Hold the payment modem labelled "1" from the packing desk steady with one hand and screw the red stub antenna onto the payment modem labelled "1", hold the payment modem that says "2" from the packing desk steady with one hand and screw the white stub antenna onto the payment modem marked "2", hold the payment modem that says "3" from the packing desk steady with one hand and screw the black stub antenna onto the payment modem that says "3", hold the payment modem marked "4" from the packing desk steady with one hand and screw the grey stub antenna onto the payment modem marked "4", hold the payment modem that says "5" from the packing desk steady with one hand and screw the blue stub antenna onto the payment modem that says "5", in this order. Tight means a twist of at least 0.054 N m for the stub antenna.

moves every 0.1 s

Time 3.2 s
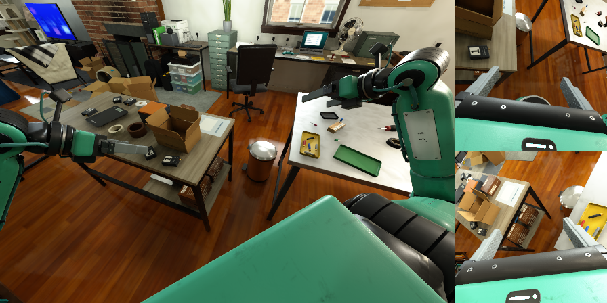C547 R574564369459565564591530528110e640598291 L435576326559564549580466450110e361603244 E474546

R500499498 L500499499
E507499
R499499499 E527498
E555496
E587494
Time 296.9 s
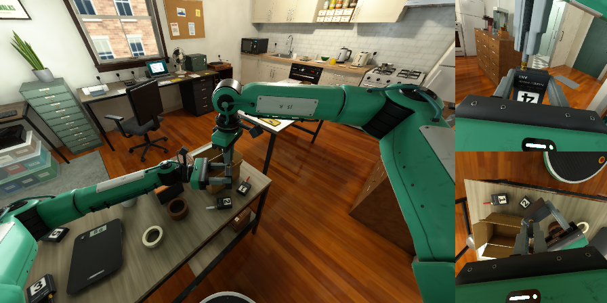C541 R500590343501600499453500412009e591537325 L502602340600500500500500400054e368598292 E500540

R501499499500513500500e499496499
R501499499501536500500
R501499499501553500500
R501499499501558500500e498487497
R501499499501559500500
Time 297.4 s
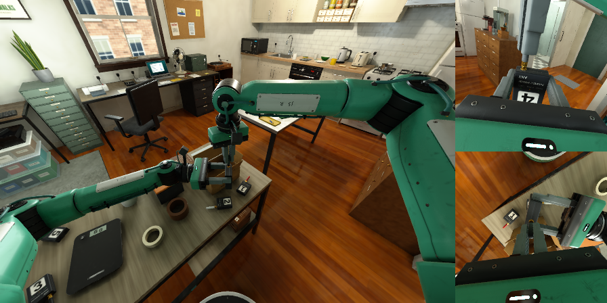C541 R500590343501600499404500471009e591532324 L502601340600500500500500400054e368598292 E500540

R501499499501559500500
R501499499501559500500
R501499500501558499500e496485496
R501499499501559499500
R501499499502559499500
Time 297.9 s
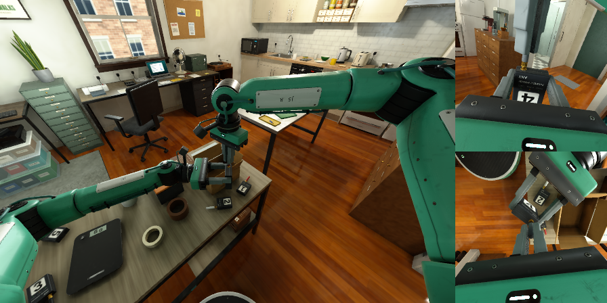C541 R500590343501600499430501572009e590525322 L502601340600500500500500400054e368599292 E500540

R501499499501558500500
R501499499501558500500e496485495
R501499499501559499500
R501499499501559499500
R501499499501558499500e494483493
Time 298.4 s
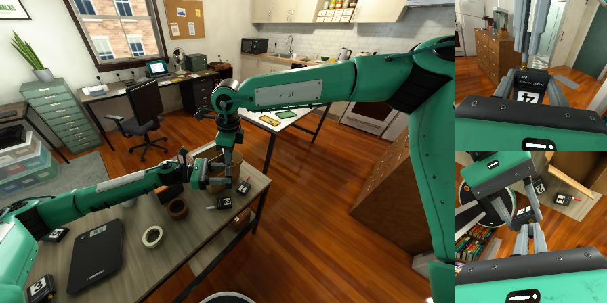C541 R500590343501600499531501595009e588518319 L502602340600500500500500400054e368599292 E500540

R501499499502558499500
R501499499502559499500
R501499499501559500500e492482492
R501499499501558500500
R501499499501559499500
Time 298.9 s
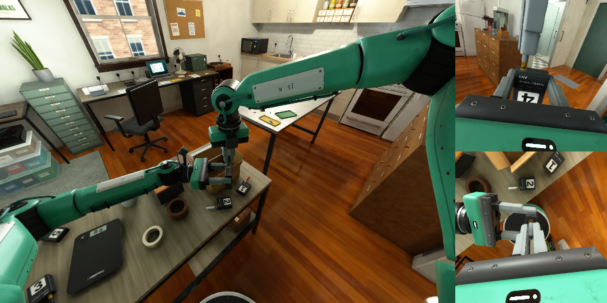C541 R500590343500600499599500517009e584507314 L502602340600500500500500400054e368599292 E500540

R501499499501559499500
R501499499501558499500e485479488
R501499499501559499500
R501498499501559499500
R501499499501559499500
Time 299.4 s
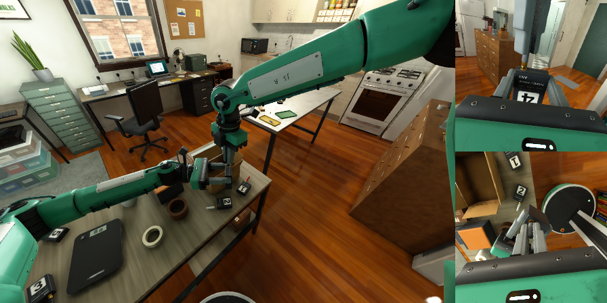C541 R500590343500600499568499427009e577496307 L502601340600500500500500400054e368599292 E500540

R501499499501558499500
R501499499501559499500
R501499499501559499500
R501498499501546500500
R501498499500522500500
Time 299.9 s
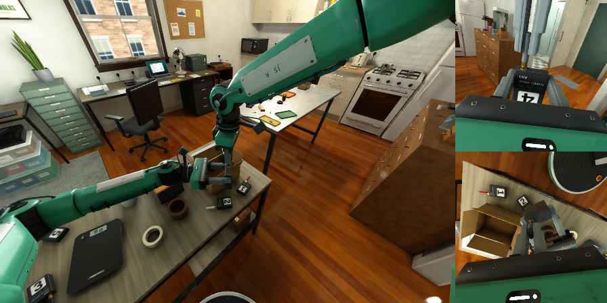C541 R500590343501600500474500403009e566485299 L502601340600500500500500400054e368599292 E500540

hold
hold
hold
R501499499501505500500
R501499498501509500500
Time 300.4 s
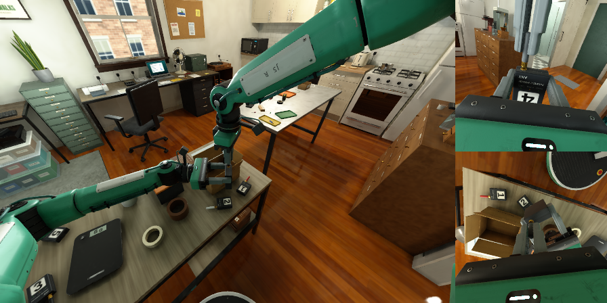C541 R500590343500600499467500406009e565485298 L502601340600500500500499400054e368599292 E500540

R501498499500507500500
hold
hold
R501499499
R501499499501500500520
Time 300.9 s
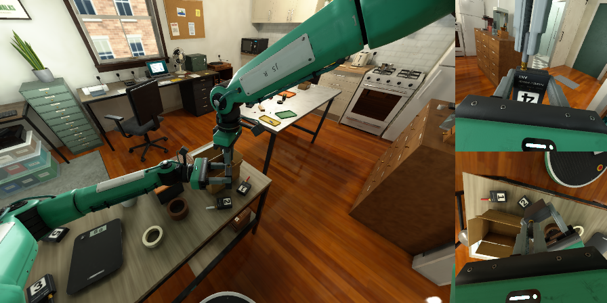C541 R500590343500600499461499408009e564484298 L502601340600500500500499400054e368599292 E500540

hold
hold
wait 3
R501499498
R501496498
R501493499
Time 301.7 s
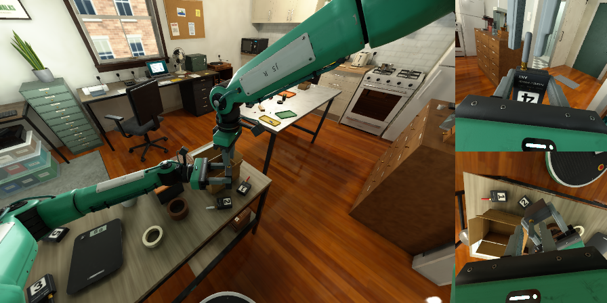C541 R500590343501600500461500408029e564484297 L502602340600500500500500400054e368599292 E500540

R502489499
R504486500500499500500
R511486502500496500500 L498500499
R520489504500493500500 L493501499
R531496507500490500500 L485503499500500501500
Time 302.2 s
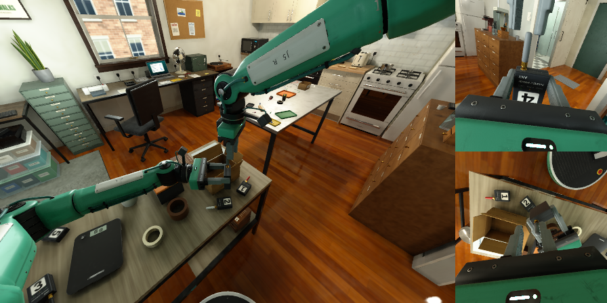C541 R504583345501600500466500406029e570483295 L501602340600500500500500400054e367599291 E500540

R539503510500487500500 L477506498501501503500
R547511512501484500500 L466510498503502505500
R553516514502482499500e545519508 L457514498504504508500e478480481
R555518515502481498500e558533513 L449517498505505511500e476474481
R556518515502481498500e568548514 L444519497506506514500
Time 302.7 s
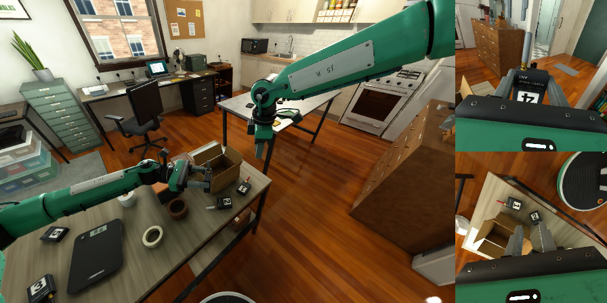C541 R529589352502600502496502400029e594492299 L481608339599512496495505400054e357591282 E500540

R557519516503481498500e569556510 L441521497507507517500
R556518516504481498500e564559504 L440521497508508518500
R555518516504481497500e555555498 L439521497508508518500
R556519516504481496500e545547492 L438522497508508517500
R555518516505481495500 L437522497508508517500
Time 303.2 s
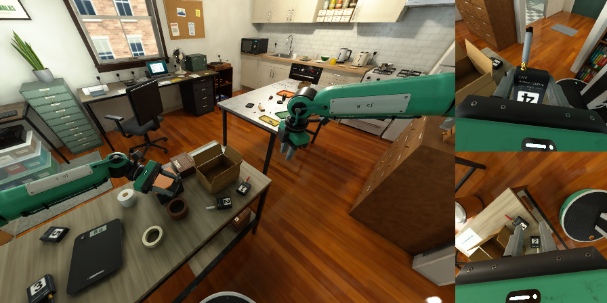C541 R555599361504600508528507404029e626520298 L451619338591539488481514403054e347578270 E500540

R555518516506481495500e530530485 L437522497507508518500
R555518516506481494500e528530484 L437521498508508518500
R556518517506481493500 L437521498508508518500
R555517517506481493500 L436521499508508518500
R555517517506482492500e520525483 L436521499508508518500
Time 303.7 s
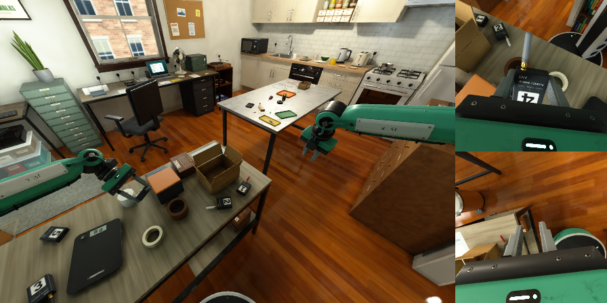C541 R589610371510597522563511423029e641534288 L413632337569570484461518410054e342572261 E500540

R555517517507482491500e519524482 L436520499508507518500
R556518517507482490500 L436520499508507518500
R554516517508482490500 L436520499508508518500
R551515517508483490500e512522486 L435520499507508518500
R544513514507486491500 L435520500508507518500
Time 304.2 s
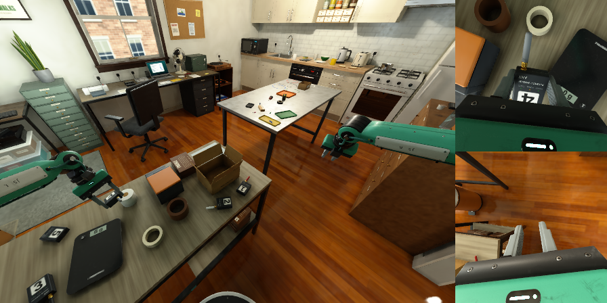C541 R618619381517591538586505450029e650546279 L379643337542590487444514419054e341569255 E500540

R535510511505489492500 L435519501508507518500
R523505508504492494500 L434519501508508518500
R514503505503495497500 L436519501508508518500
L442522500507507516500
R502500500 L451524500507505514500
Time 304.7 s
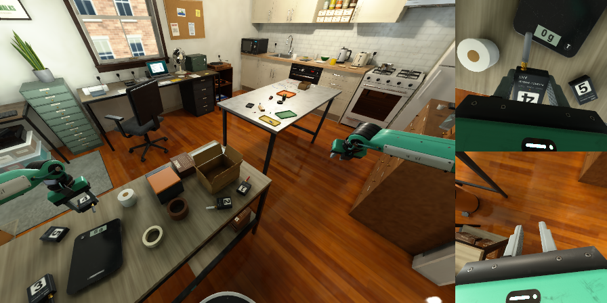C541 R630623385519587546592500461029e652549276 L348652337514599495431506428054e340569250 E500540

L463528500505504511500e501503505
R500499499 L474531501504503507500
L487531502503502504500
L495530500501501502500
L500524499
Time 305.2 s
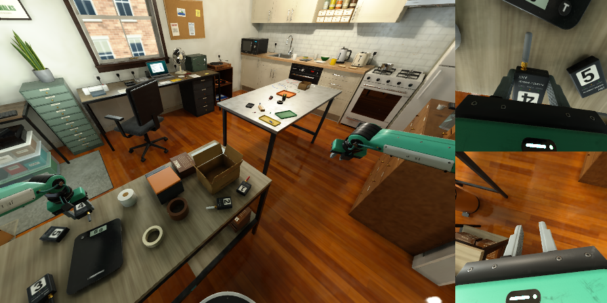C541 R630623385519587546592500461029e652549276 L333670337500600501427501432054e341572254 E500540

L501518499
L501511499
L501507499
L500504499
L500502500
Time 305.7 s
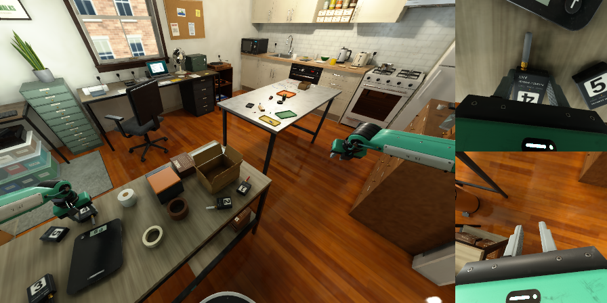C541 R630623385519587546592500461029e652549276 L333677337500600501427500432054e341575256 E500540

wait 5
R499499499
hold
hold
hold
L501501499501500500513
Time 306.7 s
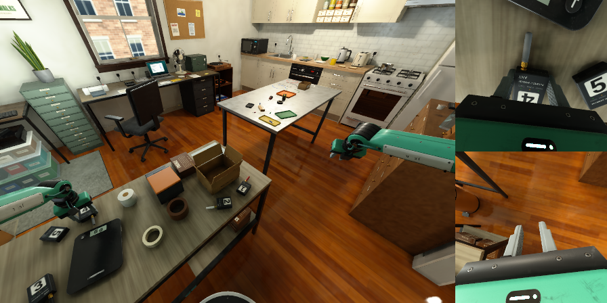C541 R629623385519587546592500461029e652549276 L333677337499600501427500432054e341575256 E500540

hold
hold
L500498500
L500497500
L500495499
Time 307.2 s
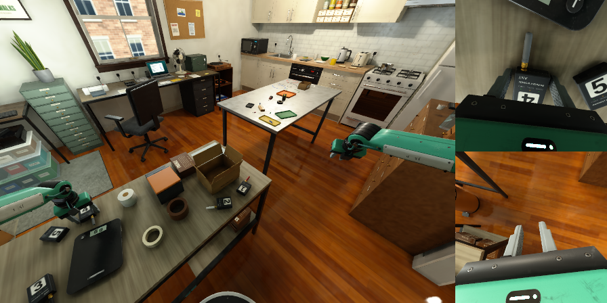C541 R629623385519587546592500461029e652549276 L333677337499600501427501432067e342575256 E500540

L500490499
L500484499
L501478499
L501471499500499500500
L499467498500495501500
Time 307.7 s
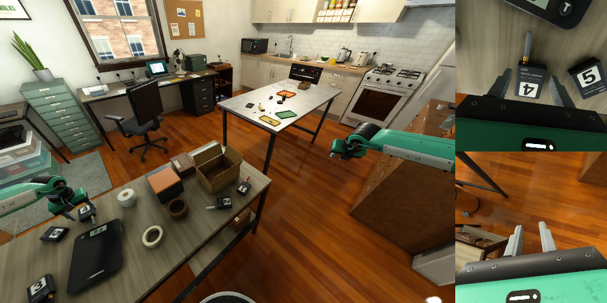C541 R629623385519587546592500461029e652549276 L333668337499600502427501432067e340571253 E500540

L497468497501489501500
L496474496502482501500
L495480495503476502500
L494486494503470502500
L492491493504466502500
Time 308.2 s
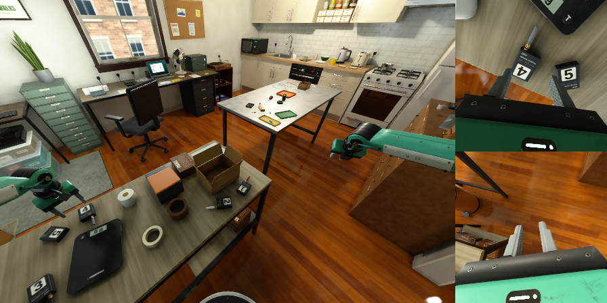C541 R629623385519587546592500461029e652549276 L331656335496600504451502413067e339567246 E500540

L491494492505464502500
L492495492505463502500
L492494493506463501500
L492494493507463501500
L492494492507463501500
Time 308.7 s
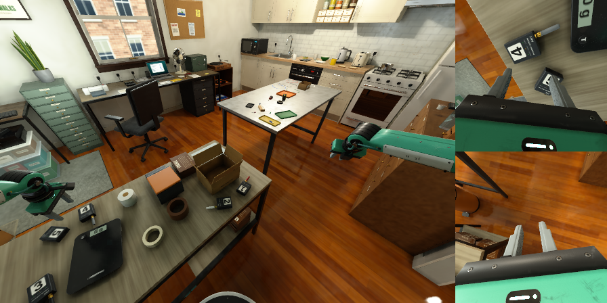C541 R629623385519587546592500461029e652549276 L326652332487599509523512403067e338564240 E500540

L491494492507463500500
L492494492508464500500
L492494492509464500500
L492494493510463499500
L492494493510463499500
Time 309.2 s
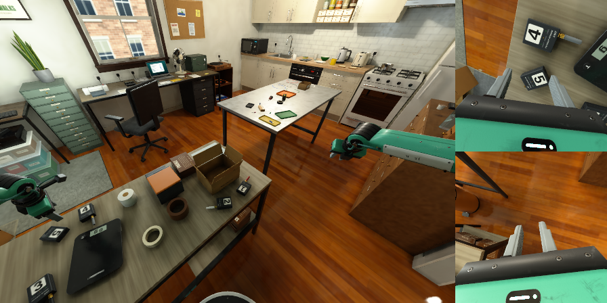C541 R629623385519587546592500461029e652549276 L321650328480597513578524442067e337561234 E500540

L491494492510464499500
L492494492511465498500
L492494492512465498500
L492494493512464498500
Re499500503 L492494493512465497500e500500491
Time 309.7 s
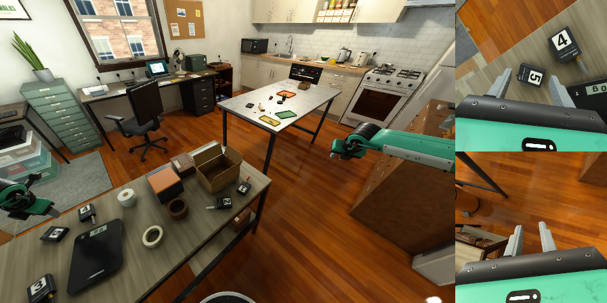C541 R629623385519587546592500461029e652549276 L317647324472594518596527508067e338558229 E500540

L491494492513465496500
L491493493514465496500
L492494492514465496500
L492494493515466496500
L492494493515466496500
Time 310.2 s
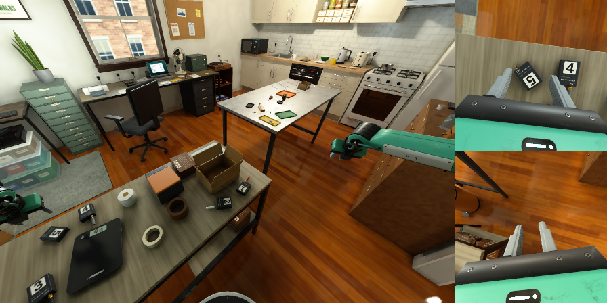C541 R629623385519587546592500461029e652549276 L312644321466591522571509570067e338556224 E500540

L492494492515467495500
L492494492516468495500
L493495493515471496500
L494495494512476496500e500503493
L496496496509482497500e501502495
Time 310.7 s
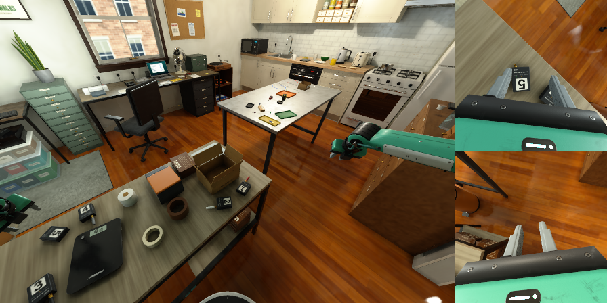C541 R629623385519587546592500461029e652549276 L308642317460588526524482596067e338555219 E500540

L498496498506488498500e500501498
L499499497503493499500
hold
hold
hold
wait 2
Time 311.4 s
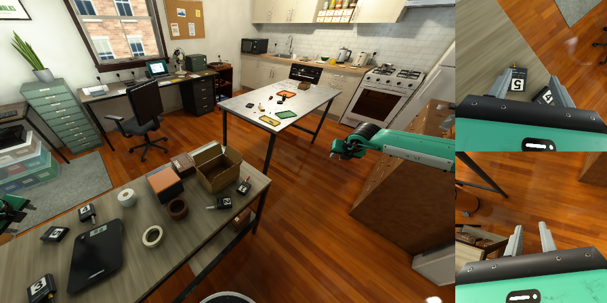C541 R629623385519587546592500461029e652549276 L307641317459587527512476596067e339555218 E500540

B501498501
B505491506
R501500500 B511480513
B517470519
B522461525
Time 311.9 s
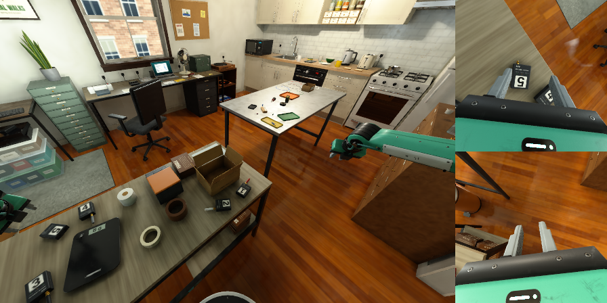C540 R630622386519587546592500461029e655549280 L308642317459587527512476596067e342555219 E500540

R503501500500500500500 B527454530
B530449534
B532445536
B533443538
B534443537
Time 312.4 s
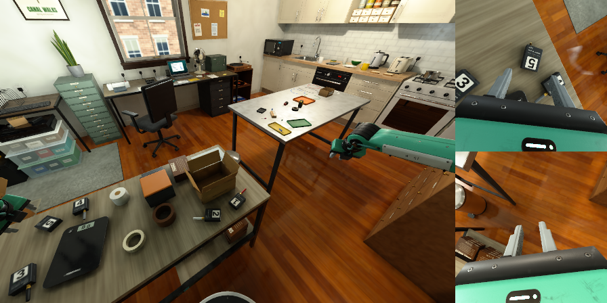C540 R629623386519587546592500461029e652549277 L307641317459587527512476596067e339555218 E500540

R501500499 B532446536
B529450533
B526456529
L499500498 B521463524
B516473518
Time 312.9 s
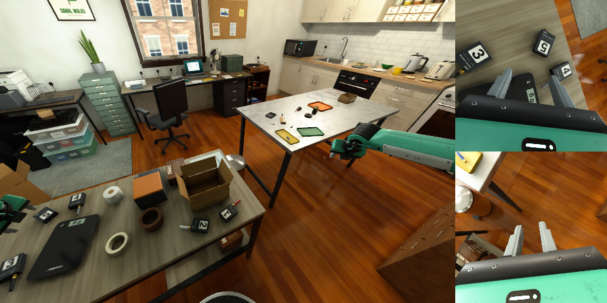C541 R629623386519587546592500461029e652549278 L306641316458587527512476596067e340555217 E500540

B510483512
B504492506
B501493505
B502487511
B504477519
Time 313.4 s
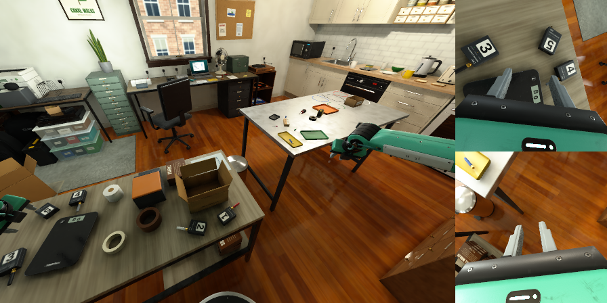C540 R630622386520587546592500461029e654549277 L307642317459587527512476596067e340555218 E500540

B506467527
B508458534
B509451541
B511444546
B512439551
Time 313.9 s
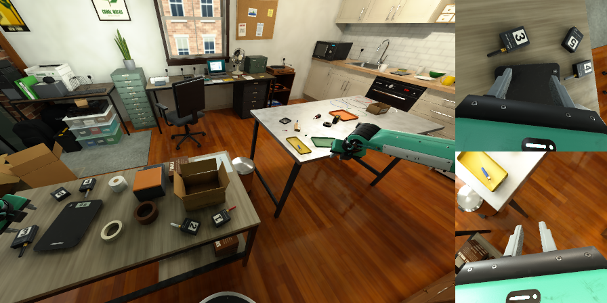C541 R630623386519587546592500461029e654549280 L307641317459587527512476596067e342555215 E500540

B513436554
B514434556
B515432558
B514432557
B513434555
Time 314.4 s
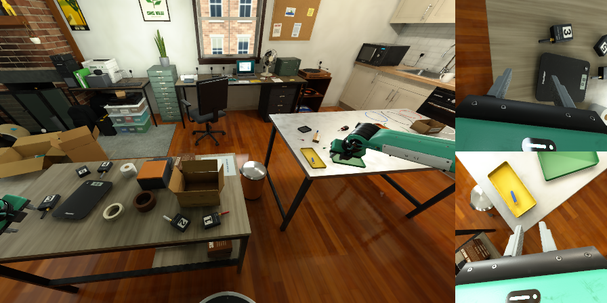C540 R629623386519587546592500461029e654549280 L307641317459587527512476596067e342555215 E500540

B512438552
B511444548
B510450542
B509457536
B507465529
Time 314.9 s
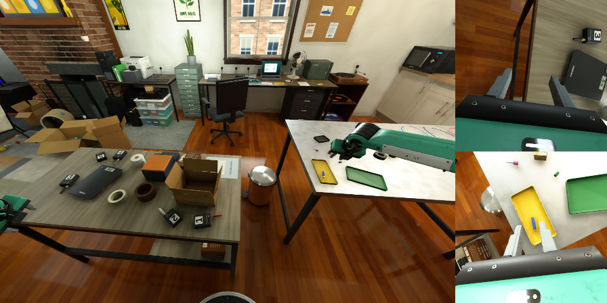C541 R629623386519587546592500461029e651549277 L307641317458587527512476596067e338555218 E500540

B504475521
B502485513
B501494505
hold
hold
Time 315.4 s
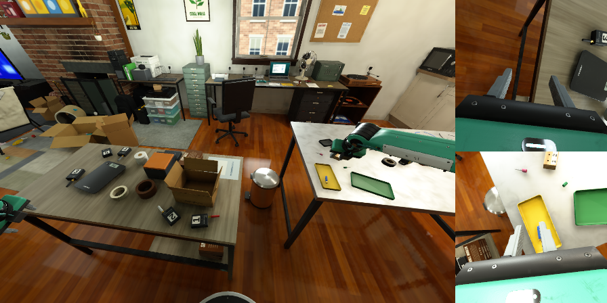C541 R629623386519587546592500461029e652549276 L307641317459587527512476596067e338555218 E500540

hold
hold
R501500499500500500495
R500502497498500501500
R500504495495500502500
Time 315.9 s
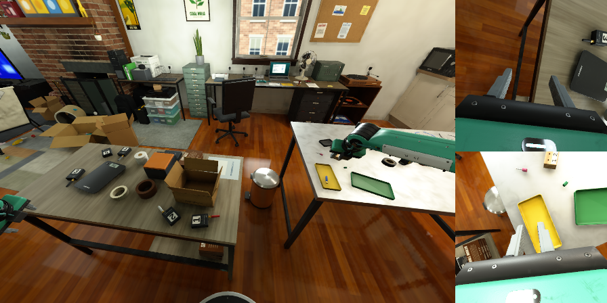C541 R629623386519587545592500461024e652549277 L307641317459587527512476596067e338555218 E500540

R500509493491500504500
R500514490487500506500
R500520486482501508500
R500524484479501509500
R499526485481500509500
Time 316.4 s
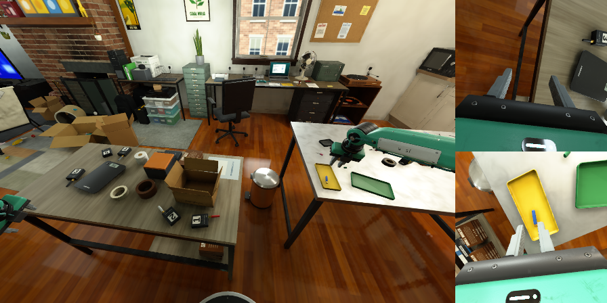C541 R629631381510597523592500460024e649551283 L307641317459587527512476596067e339555218 E500540

R499527487484500507500
R500525490488500505500
R500521494492500503500
R500515496
R501509498
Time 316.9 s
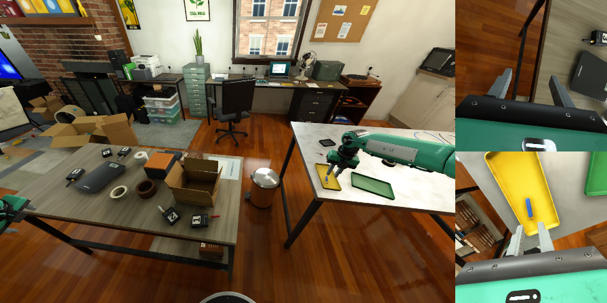C541 R629645376500600500592500461024e645556289 L307641317459587527512476596067e339555217 E500540

R501504499
hold
hold
R501505501
R502511504e494504508
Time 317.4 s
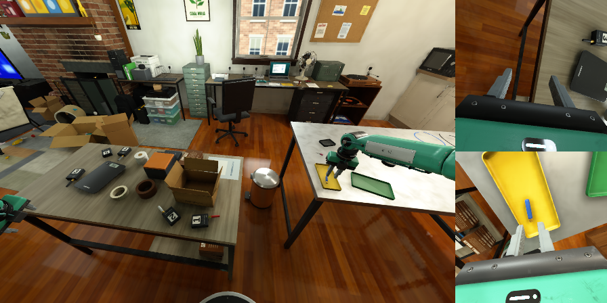C541 R629647376500600500592500461024e644557290 L307641317459587527512476596067e339555218 E500540

R503517507e491507513
R504521509500501501500e489510515
R503520506
R502516503
R501510501
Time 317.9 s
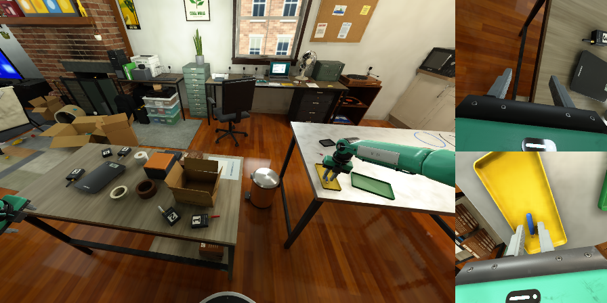C541 R630657379499600500592501460024e640561295 L307641317459587527512476596067e339555217 E500540

R500507499
R501503499
R501501499
hold
R500499499500500500497
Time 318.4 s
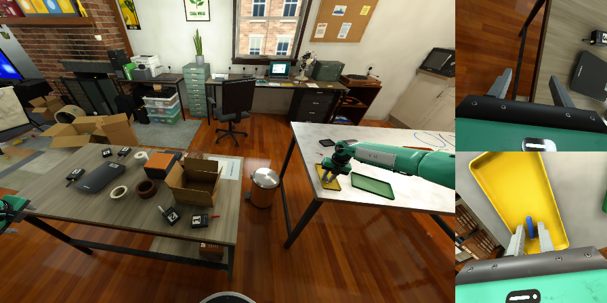C541 R630659380499600500592501460024e640562296 L307641317459587527512476596067e339555218 E500540

hold
R500500499500500500497
hold
R501499499500500500497
hold
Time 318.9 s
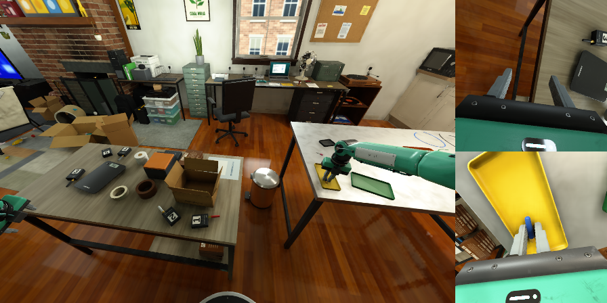C541 R630659380499600500592500460015e640562296 L307641317459587527512476596067e339555218 E500540

R500499499500500500497
hold
R500500499500500500497
R501500499
R501500499500500500497
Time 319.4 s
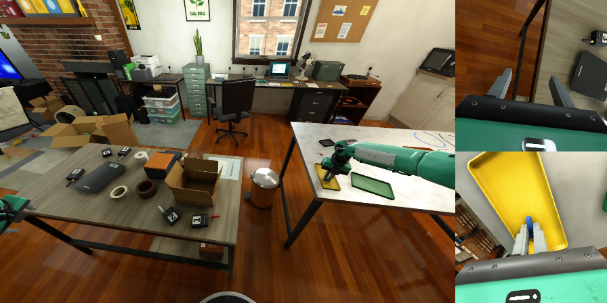C541 R630659380500600500592500460010e640562296 L307641317459587527512476596067e339555218 E500540

hold
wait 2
R501497499
R501494499
R500487499501500500500
R500480499
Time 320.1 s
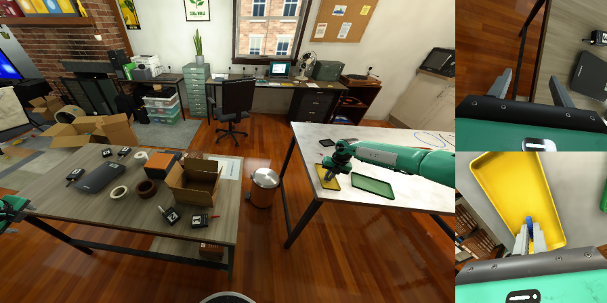C541 R630657380500600500592500460009e640561295 L307641317459587527512476596067e339555217 E500540

R500472500504500499500
R501467501507500497500
R502462502511500495500
R502460503514500493500
R502462503517500492500
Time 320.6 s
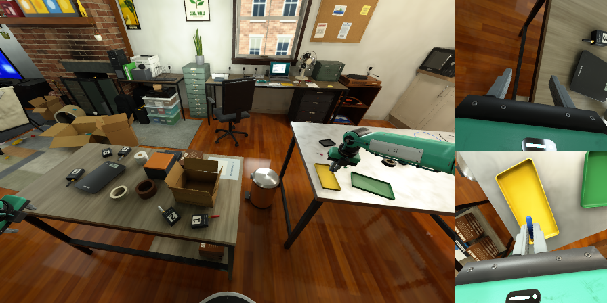C541 R631641381505599513592500460009e647553286 L307641317459587527512476596067e339555217 E500540

R502465504520500491500e513488476
R502471504519500492500e511491478
R501476503515500493500
R502484501510500495500
R501489501507500497500
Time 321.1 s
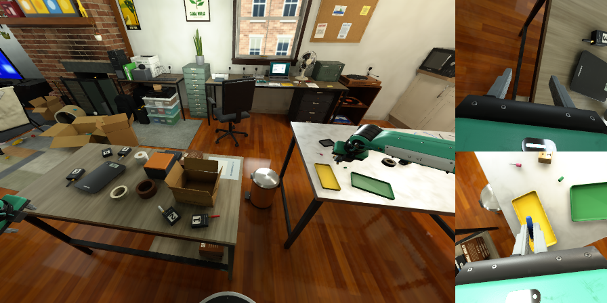C540 R632624383520588543592499460009e653549275 L307641317459587527512476596067e339555218 E500540

hold
hold
R501499499
hold
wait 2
B500503498
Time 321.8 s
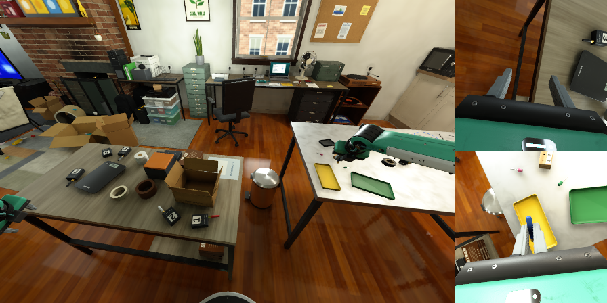C541 R632623383521586546592499460009e653549274 L307641317459587527512476596067e339555218 E500540

B499510493
B499521484
B498533475
B498544468
B498553462
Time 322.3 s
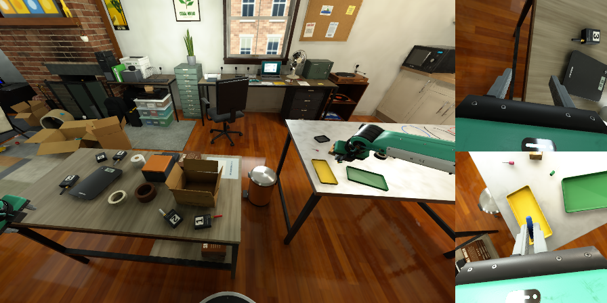C541 R631623383520587546592500460009e650549272 L306641317458587527512476596067e335555220 E500540

B498559457
B498563453
B498566451
B498567450
B498565451
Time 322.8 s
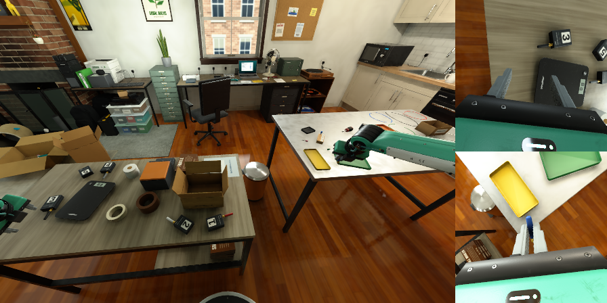C540 R632623383521586546592499460009e650549271 L307641317459587527512476596067e335555221 E500540

B498561454
B498556459
B498549464
B498539470
B499529478
